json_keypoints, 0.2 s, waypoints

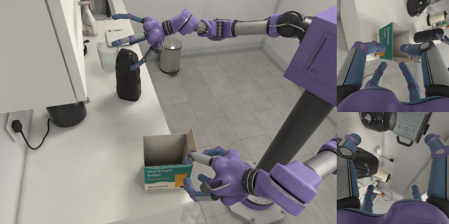R 670 -657 332, 72 -57 -39, -6 -61 79, 195, tips 0 -110 179, 109 0 179, 0 109 179, -110 0 179. L 823 -50 264, 11 -75 -65, 35 -58 73, 60, tips 0 40 179, 39 0 179, 0 -39 179, -39 0 179. Camera 1135 146 879, -47 -50 -73, -77 64 6
{"right": {"points": [583.1, -588.4, 378.8, 676.0, -591.4, 247.1, 663.7, -722.5, 417.6], "thumb": [0.0, -109.7, 178.9], "index": [109.5, 0.0, 179.0], "middle": [0.0, 109.5, 179.0], "ring": [-109.5, 0.0, 178.9]}, "left": {"points": [809.6, 40.0, 342.3, 837.0, -73.4, 293.6, 808.9, -27.2, 235.2], "thumb": [0.0, 39.9, 178.8], "index": [39.4, 0.0, 178.7], "middle": [0.0, -39.4, 178.7], "ring": [-39.4, 0.0, 178.7]}}

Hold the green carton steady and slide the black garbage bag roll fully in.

{"right": {"points": [587.2, -603.8, 397.0, 669.0, -582.3, 259.7, 659.7, -747.8, 397.4], "thumb": [0.0, -109.6, 178.9], "index": [109.3, 0.0, 179.0], "middle": [0.0, 109.3, 179.0], "ring": [-109.3, 0.0, 179.0]}, "left": {"points": [809.7, 40.1, 342.1, 837.1, -73.4, 293.6, 809.0, -27.1, 235.0], "thumb": [0.0, 40.3, 178.9], "index": [39.8, 0.0, 178.8], "middle": [0.0, -39.7, 178.8], "ring": [-39.8, 0.0, 178.8]}}
